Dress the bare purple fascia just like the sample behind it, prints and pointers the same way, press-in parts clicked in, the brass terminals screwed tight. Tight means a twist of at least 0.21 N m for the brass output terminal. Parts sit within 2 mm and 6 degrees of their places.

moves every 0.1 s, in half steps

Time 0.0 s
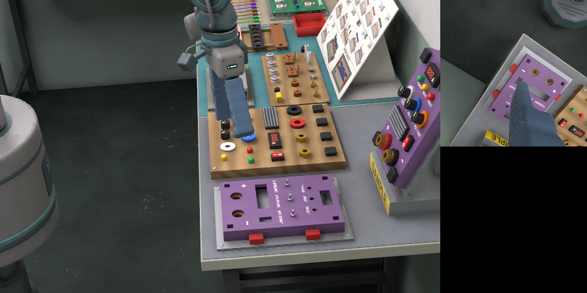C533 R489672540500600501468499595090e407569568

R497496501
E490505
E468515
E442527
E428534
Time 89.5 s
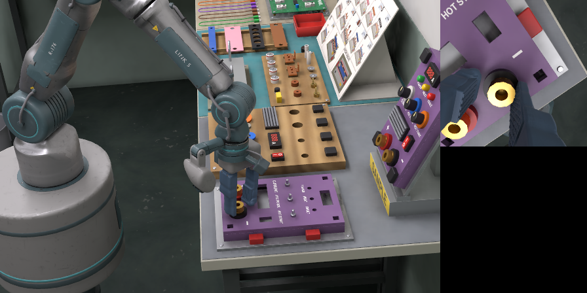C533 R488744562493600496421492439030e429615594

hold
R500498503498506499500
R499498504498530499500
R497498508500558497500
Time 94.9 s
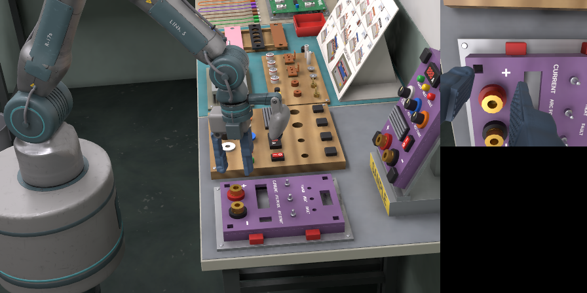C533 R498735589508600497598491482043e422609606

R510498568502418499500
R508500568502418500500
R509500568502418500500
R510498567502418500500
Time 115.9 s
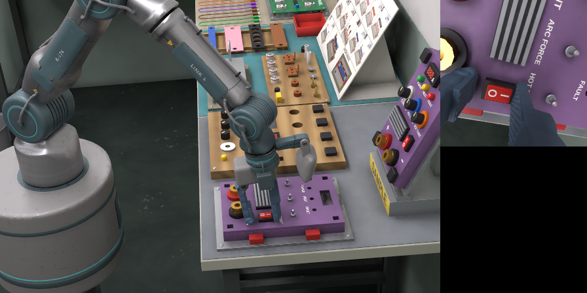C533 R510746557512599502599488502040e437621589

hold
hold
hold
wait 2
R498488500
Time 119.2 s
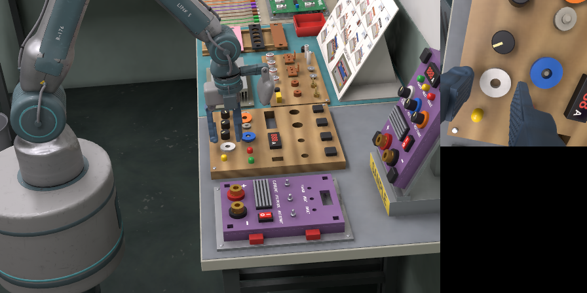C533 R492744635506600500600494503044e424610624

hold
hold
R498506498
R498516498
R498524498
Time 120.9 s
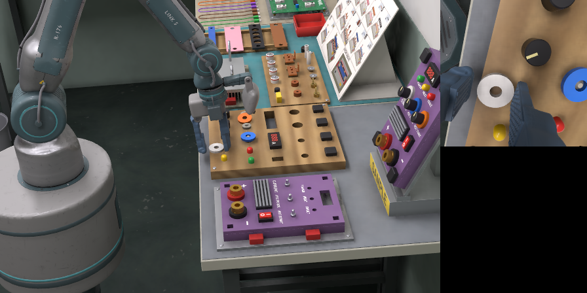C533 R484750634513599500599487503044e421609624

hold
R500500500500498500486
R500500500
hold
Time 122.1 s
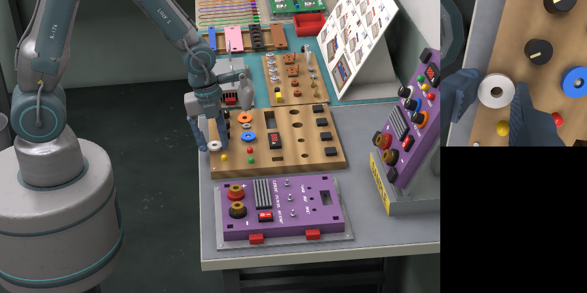C533 R483748634515599501599484504036e418607623

R529462465500470500500
R548464445500452500500
R560470432500440500500
R566476421499434498500
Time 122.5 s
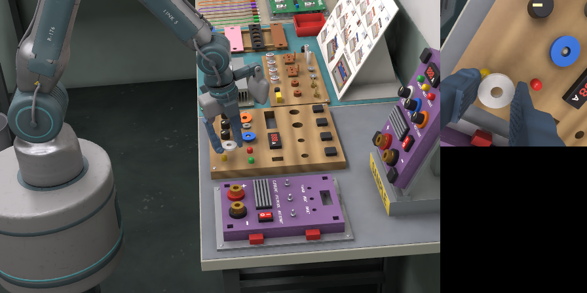C533 R494740622514599507591484539036e419608618

R568478418499432497500
R567484420498430499500
R571488420498428499500
R569492422498428499500
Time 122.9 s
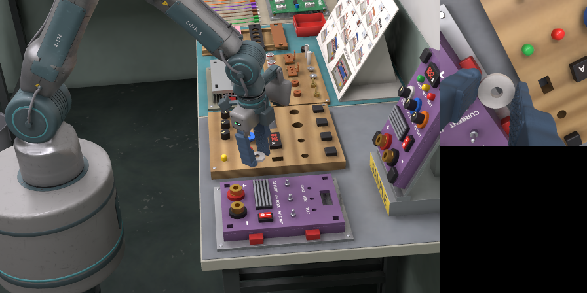C533 R509738605510599513560484579036e429613609

R563496423500432500500
R555504435500442500500
R544512449499456498500
R525516471499472498500
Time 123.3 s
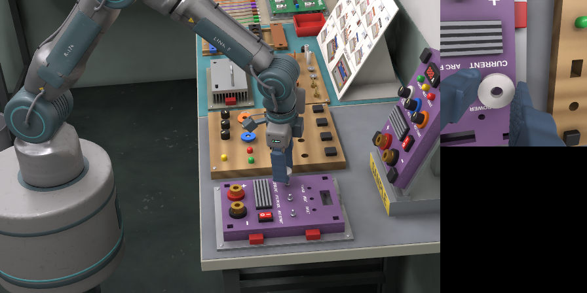C533 R521739592504599517526483595036e441621601

R509516487499486498500
R501508498
hold
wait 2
R498498500
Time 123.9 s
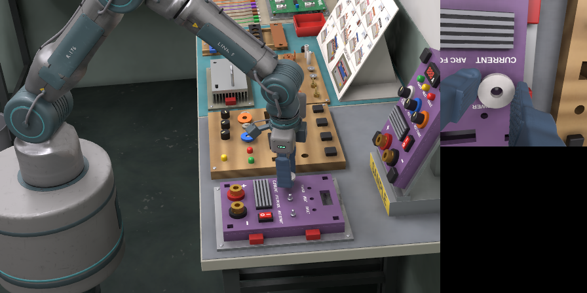C533 R521741591504599517522483596036e443623600

R498502500
R498508500
R498512500
R499512502
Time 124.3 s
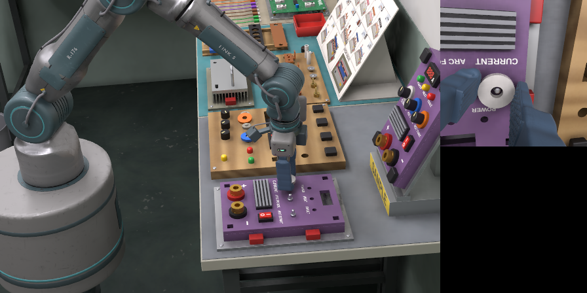C533 R521744591504599517522483596036e444624600

R499512502
R498510500
R498508500
hold
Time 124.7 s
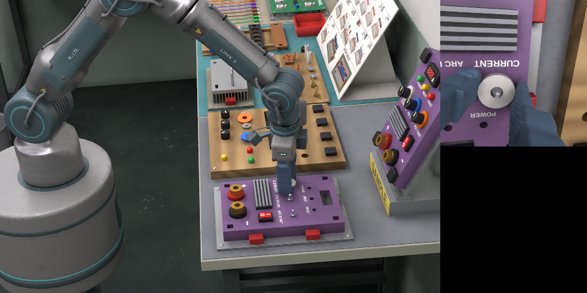C533 R522746591504599516523483596036e445625599

hold
R498498500500500500510
R498498500500500500505
hold
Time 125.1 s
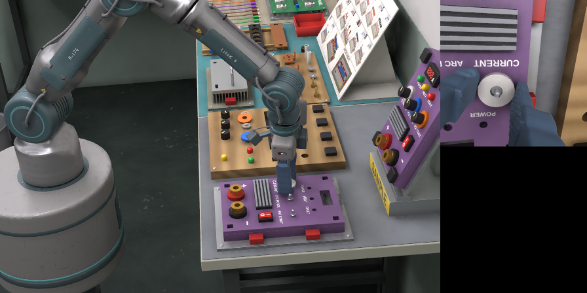C533 R522746591504599516523483596044e445625600

R498500500
hold
hold
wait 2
R499488502
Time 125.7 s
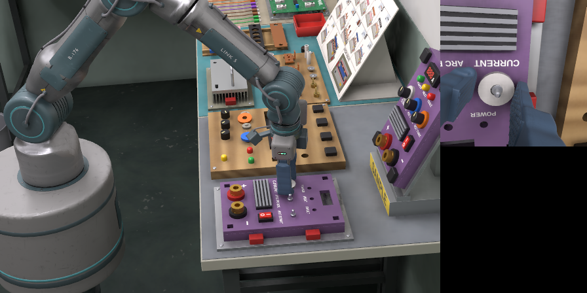C533 R522746591504599516523484596041e445625600

R498476507
R489460523500494500500
R480456544500488500503
R469462571498480500500
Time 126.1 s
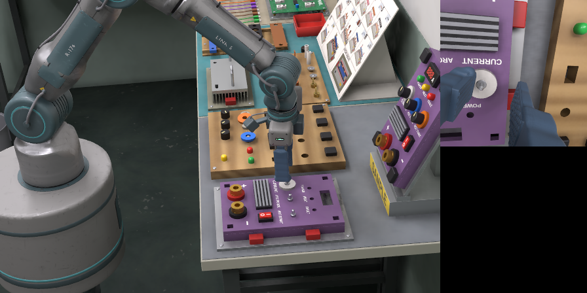C533 R519739597503599516517484597043e442622602

R459476592498476500500
R456488604498472500500
R456494608498472500500
R456498607498472500500
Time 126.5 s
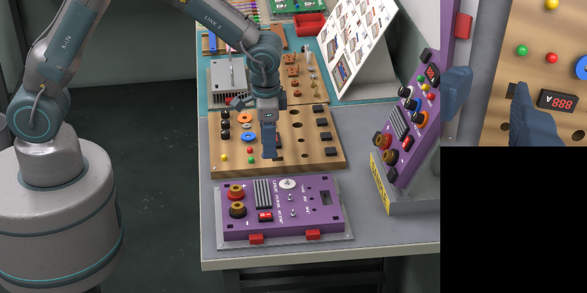C533 R511737619500599514498486599045e435616612

R455502606498472500500
R456508604498472500500
R458512601498474500500
R463516586500478500500
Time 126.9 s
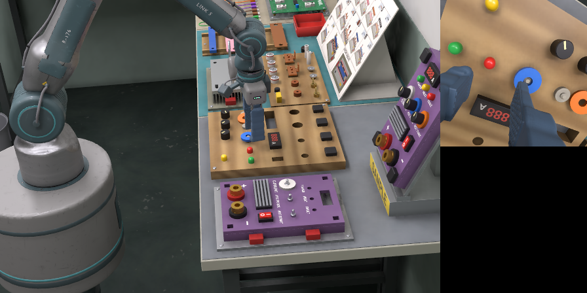C533 R502739640498599511479489597045e431614622

R469520567500482500500
R480522543500488500500
R490518522500494500500
R496510507502498501500
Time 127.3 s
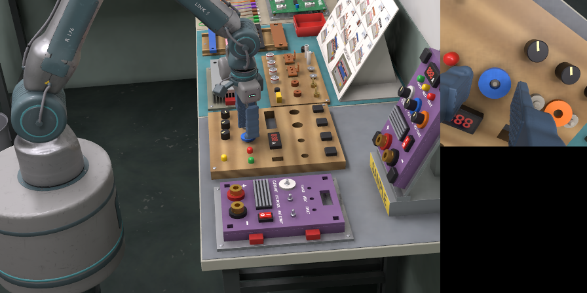C533 R499743647497599510471490595045e432615627

hold
hold
hold
R500504500
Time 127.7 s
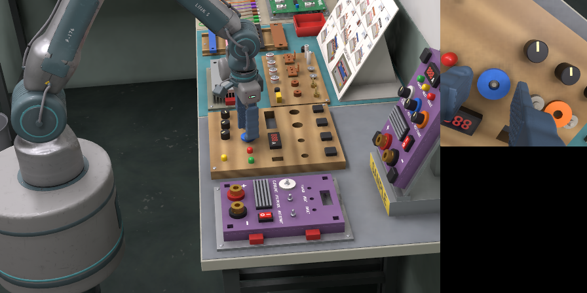C533 R498744647497599511471489595045e432615627

R500512500
R500518500
R498518499
R499512498
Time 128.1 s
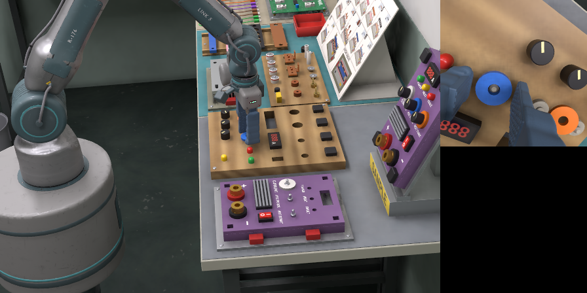C533 R499747647497599511471489595045e435616627

R499506496
R499502496
hold
hold
R500498500500500500485
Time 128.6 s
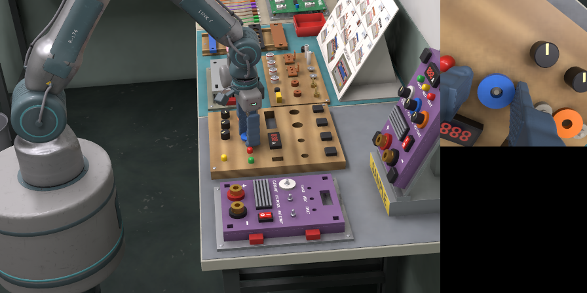C533 R499748647497599511471489595045e435617627

hold
hold
hold
hold
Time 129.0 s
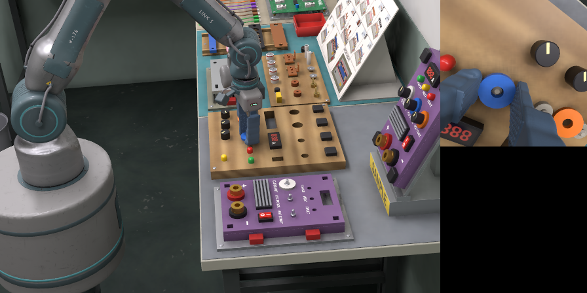C533 R499748647497599511471488595035e436617627

hold
R498498501500500500493
R498498501500500500504
hold
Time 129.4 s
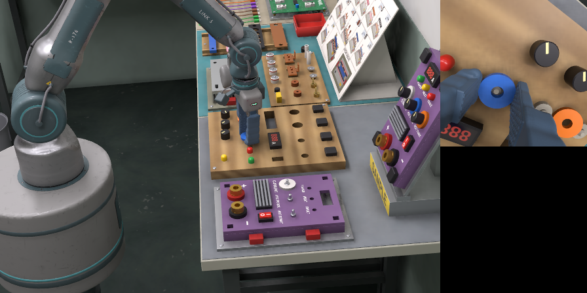C533 R499748647496599511471488595035e436617627

hold
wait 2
R498486499
R499474496500498500500
R502468478500490500500
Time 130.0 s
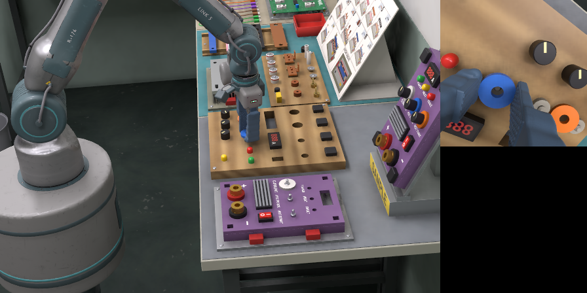C533 R499745646496599511470488595035e434616627

R506470460500480500500
R511474441500470500500
R514478430500466500500
R514482425498464499500
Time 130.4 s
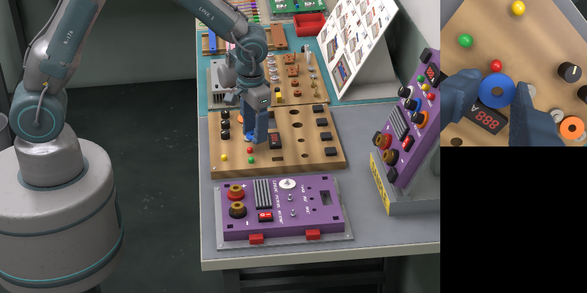C533 R502741634495599511451488586035e433615621

R515486424498462499500
R516488425498462499500
R516488423499462502500
R514490423499462502500
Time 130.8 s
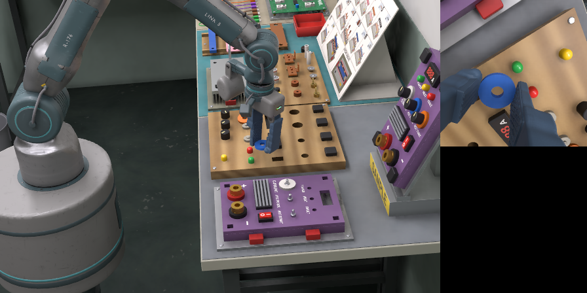C533 R505739620492599509431488571035e435616615

R515492423497462500500
R515492424499462499500
R515492425499462498500
R514494425498462501500
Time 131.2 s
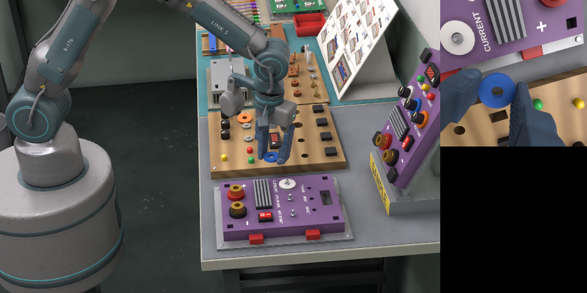C533 R509738604490599507414488549035e438618609

R516496424498462501500
R514498424498462501500
R515498425499462498500
R514502428499462498500
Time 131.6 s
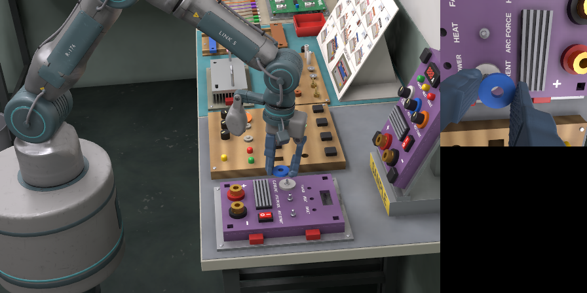C533 R513738586489599504403488520035e442622603

R515504428498464499500
R513508437498470500500
R510510451498474500500
R504514470498482500500
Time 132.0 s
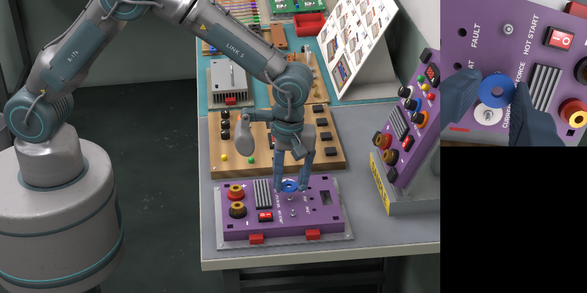C533 R516740574488599501401488499035e446626597

R502514484
R498508494500498498500
hold
hold
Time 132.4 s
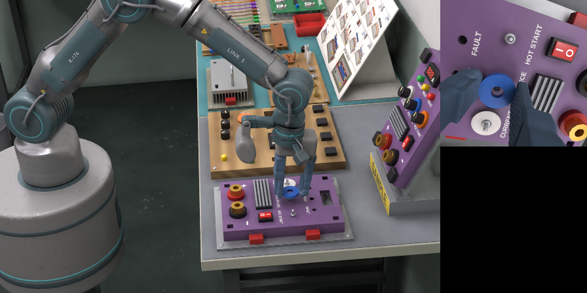C533 R516742572489599501401489497035e446627596

hold
hold
R498498502
hold
R498498504
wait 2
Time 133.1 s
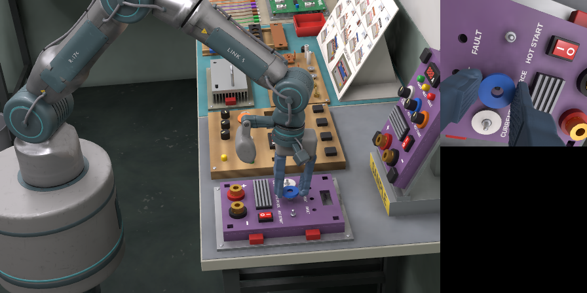C533 R516742573489599501401489497035e446627596

hold
R498504502498500500500
R498510504
R498514504
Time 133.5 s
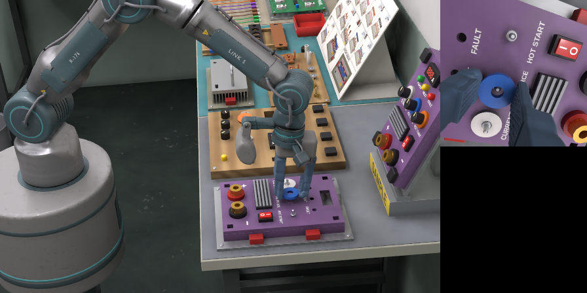C533 R516743573488599500401488497035e447627596

R498512500
R496512500
R496510500
R498504502
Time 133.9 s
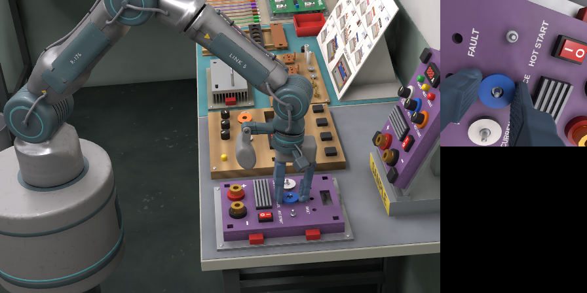C533 R516746573488599500401488497035e448628596

hold
hold
R498498502500500500510
R498500500500500500506
hold
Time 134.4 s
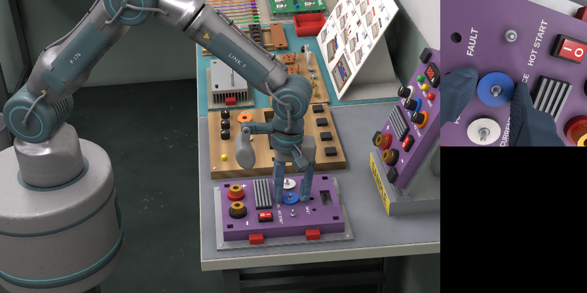C533 R516746573489599500401489497045e448628596

hold
hold
R496500502
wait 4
R496488502
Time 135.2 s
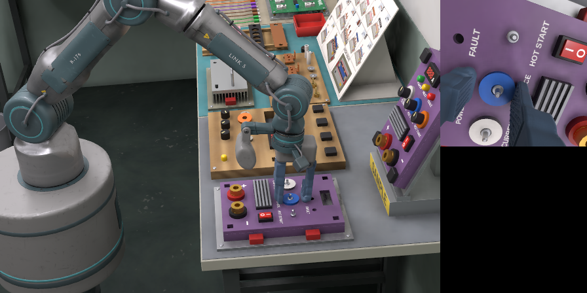C533 R516746573489599500401489497041e448628596

R494476506
R489468526502502500500
R483468554504504500500
R479472584504508502500
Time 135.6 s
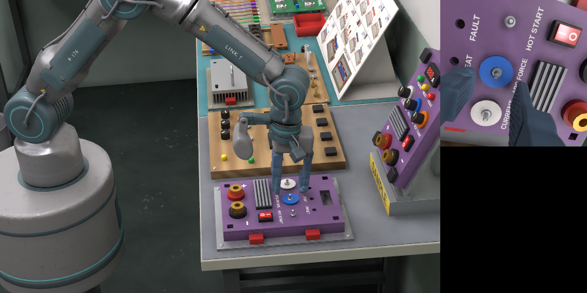C533 R514742578489599502401489499041e445625598

R477478604506510502500
R473484612508510502500
R471488613510510500500
R473490613510510500500
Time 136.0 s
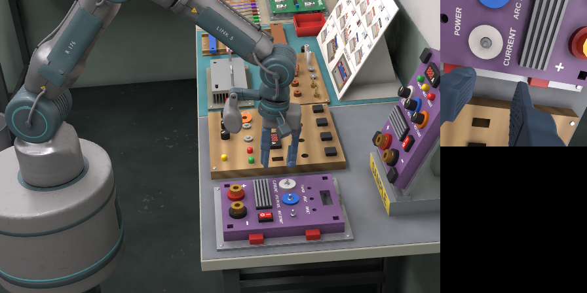C533 R510738600488599507401488505041e440620607

R473492614508510501500
R473494615508510501500
R474496617510510499500
R474496616510512499500
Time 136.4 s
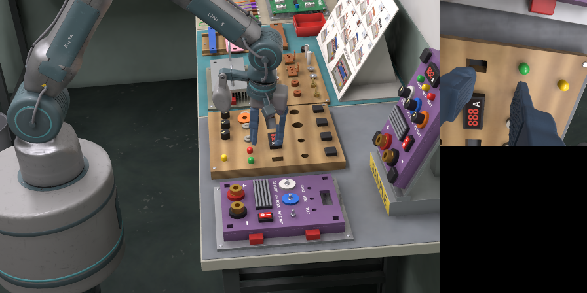C533 R505737621489599511401487511041e436616616

R473498615510512501500
R474500616510510500500
R472502615510510498500
R472504614510510498500
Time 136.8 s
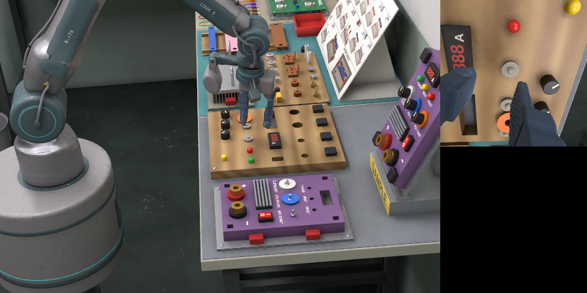C533 R499738647490598518403487519041e432615624

R475506608510510500500
R480510595510508500500
R483514577508508500500
R488514549
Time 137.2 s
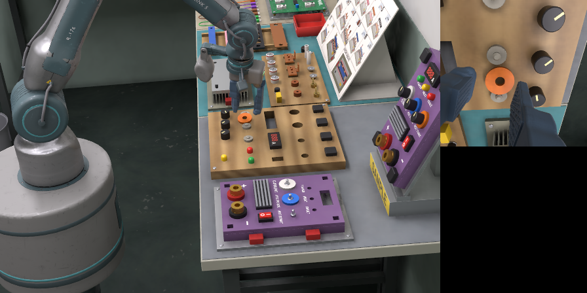C533 R495740665492597523404486524041e431615631

R495514526504502499500
R497508509
hold
hold
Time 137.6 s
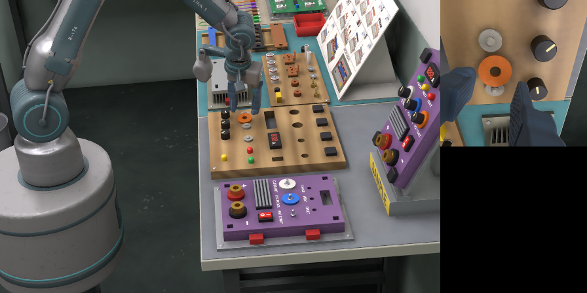C533 R494742670492596525404486525041e432616633

R499498498
hold
hold
R499498498
hold
R499498498
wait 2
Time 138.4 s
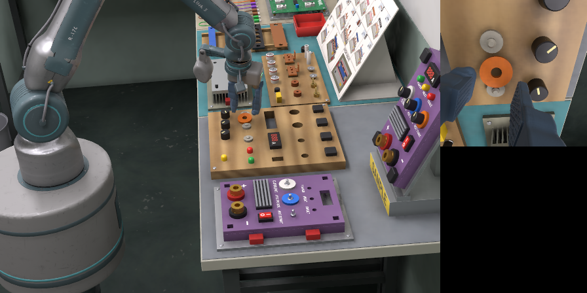C533 R494743670492596525404486525041e432616633

R499506498
R499514498498498501500
R499522498
R498524501
